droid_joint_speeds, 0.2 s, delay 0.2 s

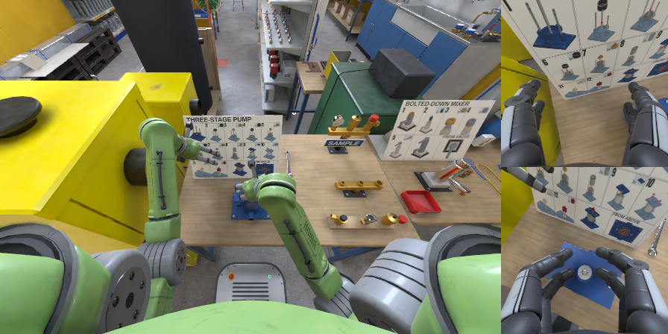R joints -36 -48 71 107 32 -116 137, 400 3 174, 52 25 -81, 43 -91 0, 33, tips 18 -25 147, 18 25 147, -18 24 147, -18 -24 146. L joints 7 -37 96 63 49 -118 111, 533 209 188, 46 -12 -88, -26 -97 -1, 126, tips 18 74 146, 18 -74 147, -18 -73 147, -18 74 147. Torso joints 741. Base. Head 0 55. Camera 104 0 717, 57 0 -82, 0 -100 0

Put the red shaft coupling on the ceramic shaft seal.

[0.20, 0.01, 0.37, -0.14, 0.31, -0.36, 0.00, 0.73, 0.000, 0.000, 0.000, 0.000, 0.000, 0.000, 0.000, 0.000, 0.000, 0.000, 0.000, 0.000, 0.02, 0.06, 0.01, -0.04, 0.10, -0.10, -0.02, 0.14, 0.000, -0.040, 0.001, 0.000, 0.045, 0.000, 0.000, 0.046, 0.001, 0.000, -0.045, 0.000, 0.000, 0.000, 0.000, 0.00, 0.00, 0.00]
